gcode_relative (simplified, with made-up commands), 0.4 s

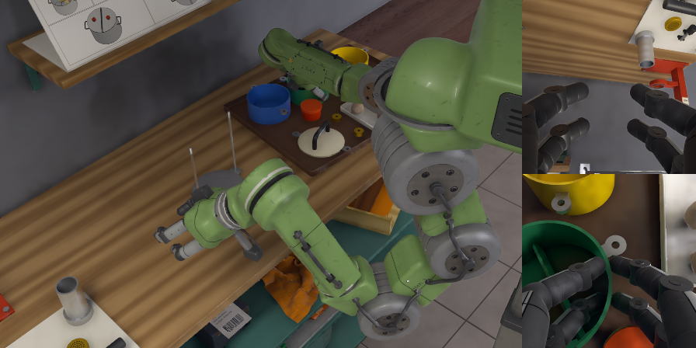R 583 -426 47, -14 -60 -79, -97 23 0, 2, tips 18 -10 147, 18 8 148, -18 8 147, -18 -9 147. L 421 321 277, 75 1 -67, -2 100 0, 35, tips 18 26 147, 18 -26 146, -18 -26 146, -18 26 146. Base. Camera -103 784 997, 45 -59 -67, -83 -56 -6

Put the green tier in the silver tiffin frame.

T1 G91 G1 X0.1 Y0.4 Z39.8 A1.5 B0.2 C3.7 S0.0
T1 M100 (thumb) 0.0 24.1 -12.2
T1 M100 (index) 0.0 -27.8 -19.4
T1 M100 (middle) 0.0 -27.7 -18.8
T1 M100 (ring) 0.0 28.0 -18.6
T2 G91 G1 X0.0 Y0.0 Z0.0 A0.0 B0.0 C0.0 S36.0
